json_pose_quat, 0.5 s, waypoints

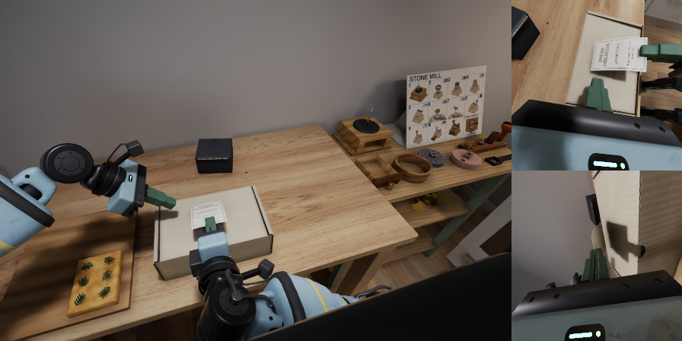R 414 -16 148, 97 -1 -25, -25 0 -97, 0. L 500 67 149, 1 -67 -74, -100 2 -3, 0. Base. Camera 96 -23 585, 71 -21 -68, -28 -96 0
{"right": {"position": [0.414, -0.016, 0.148], "rotation": [0.430, -0.557, 0.562, -0.435], "gripper": 0.000}, "left": {"position": [0.500, 0.067, 0.149], "rotation": [0.245, 0.648, -0.672, 0.260], "gripper": 0.000}, "base": [0.000, 0.000, 0.000]}

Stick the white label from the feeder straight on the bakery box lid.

{"right": {"position": [0.425, -0.017, 0.110], "rotation": [0.427, -0.553, 0.566, -0.438]}, "left": {"position": [0.513, -0.004, 0.130], "rotation": [0.249, 0.644, -0.677, 0.257]}}
